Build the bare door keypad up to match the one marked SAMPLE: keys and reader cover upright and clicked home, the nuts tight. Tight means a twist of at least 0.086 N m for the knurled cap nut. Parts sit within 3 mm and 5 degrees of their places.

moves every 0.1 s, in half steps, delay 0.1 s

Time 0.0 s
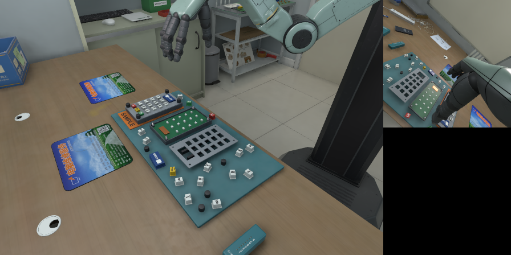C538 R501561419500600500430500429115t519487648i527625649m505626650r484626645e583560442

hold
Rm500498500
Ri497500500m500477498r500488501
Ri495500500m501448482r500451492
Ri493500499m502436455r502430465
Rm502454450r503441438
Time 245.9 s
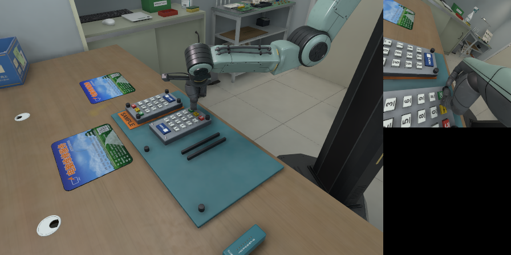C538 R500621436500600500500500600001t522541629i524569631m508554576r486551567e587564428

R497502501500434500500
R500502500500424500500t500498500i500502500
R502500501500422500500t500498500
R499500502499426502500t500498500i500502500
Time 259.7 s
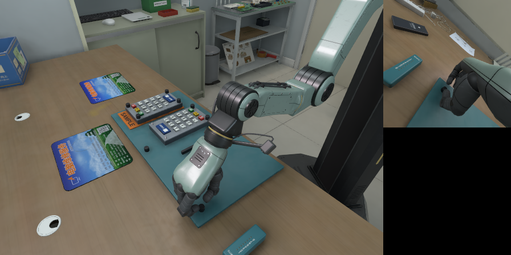C538 R504624332500600500425500434007t522538629i524575631m508552590r487548580e589587408

Re493524496
R500502500e495518497
Re495514497
hold
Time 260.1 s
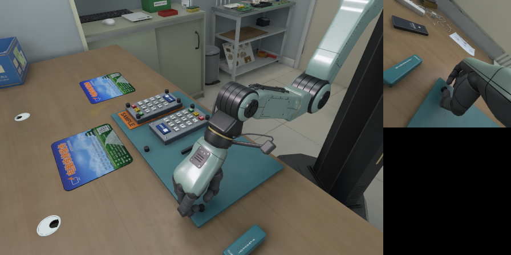C538 R504624332500600500425500434007t522538629i524575631m508552590r487548580e588593407

hold
hold
hold
R500510500
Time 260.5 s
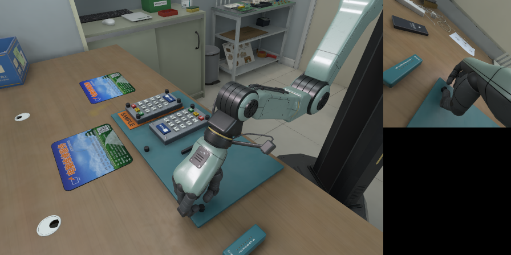C538 R504624332500600501425500434007t522538629i524575631m508552590r487548580e587594406

R499518502498500499500
R499514502
hold
hold
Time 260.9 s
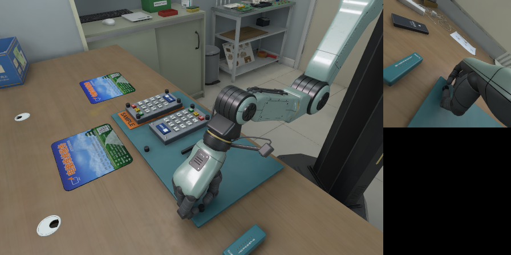C538 R504627332500600500425500434007t522538629i524575631m508552590r487548580e588594407

Rt500501500i500498500
Rt500505500i500495500
Ri500495500
Ri500494500
Rt500498500i500497500
Rt500500498i500498498m500500499r500500499
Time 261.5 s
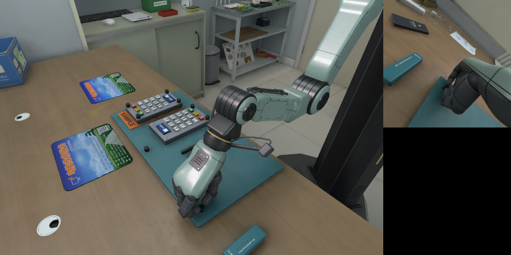C538 R504627332500600500425500434001t522541629i524571631m508552590r487548580e588594407

R500500500t501503497i501497497m500500496r500500497
R500490500t501503498r500500496
R500476500t500504499i500497499m500500496
R499464506500496500500t500504499m500500496r500500497
